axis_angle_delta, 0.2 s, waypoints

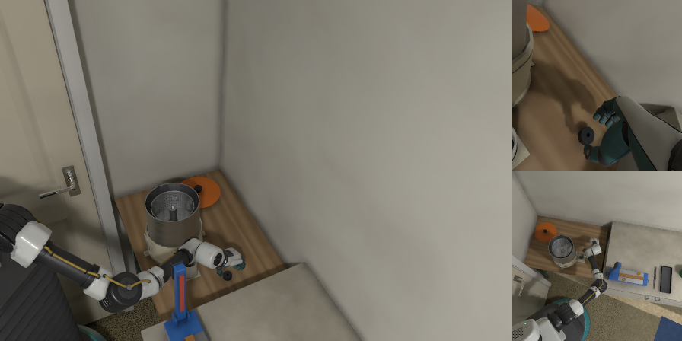R 398 -653 56, 0 -1 -100, 90 -44 0, 48, tips 15 15 124, 21 79 126, 4 78 125, -12 79 122, -28 81 109. Base. Camera -490 -912 1390, 73 16 -67, 28 -96 8

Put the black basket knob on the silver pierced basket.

position: 0.0 -0.1 -1.3; rotation: 0.87 -0.50 0.02 0.6; gripper: 4.9; thumb: 0.0 0.0 0.0; index: 0.0 0.1 0.0; ring: 0.0 0.0 0.0; little: 0.0 0.0 0.0
base: 0.0 0.0 0.0
